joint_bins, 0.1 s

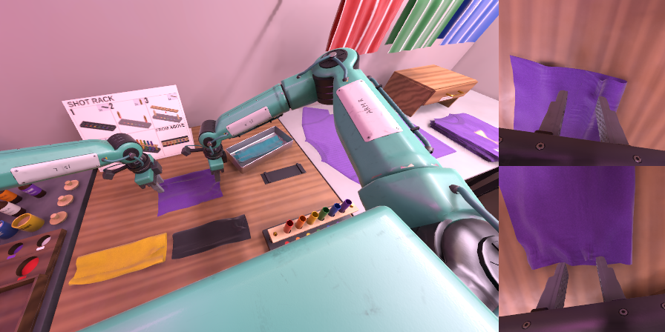R joints 99 20 -120 98 -83 59 -15, 559 -41 865, -1 7 -100, 100 -2 -1, 36. L joints 96 38 -116 101 -87 64 -30, 581 177 869, 0 -7 -100, 100 -2 0, 36. Torso joints 632. Base. Camera 128 -26 1418, 60 -22 -77, -35 -94 0

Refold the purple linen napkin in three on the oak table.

128 128 128 128 128 128 128 83 128 127 128 127 130 129 127 84 128 128 128 128
